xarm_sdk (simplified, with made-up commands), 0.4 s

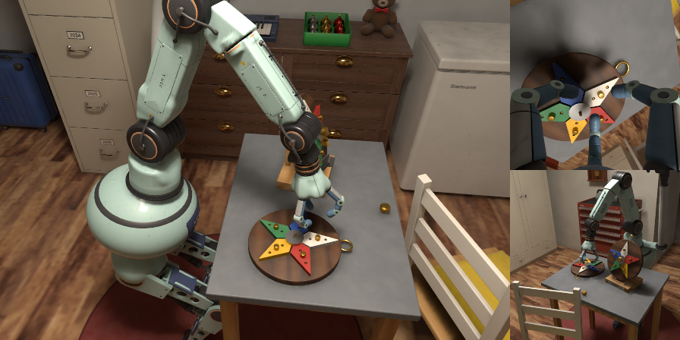R 393 -138 86, 22 -7 -97, 39 -91 16, 52, tips 0 -34 134, 30 17 135, -29 17 135. Base. Camera 289 -855 828, -6 77 -64, 100 7 0
arm.set_servo_cartesian([393.0, -137.9, 86.0, 170.9, -10.1, 24.7])
arm.set_gripper_position(310)
arm.move_thumb(0.0, -33.7, 133.8)
arm.move_index(29.6, 16.9, 135.3)
arm.move_middle(-29.5, 16.7, 134.8)
base.move(0.0, 0.0, 0.0)

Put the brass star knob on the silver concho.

arm.set_servo_cartesian([465.4, -91.6, 93.2, 160.7, -5.2, 63.7])
arm.set_gripper_position(316)
arm.move_thumb(0.0, -34.2, 135.3)
arm.move_index(29.7, 17.5, 135.2)
arm.move_middle(-29.7, 16.9, 134.9)
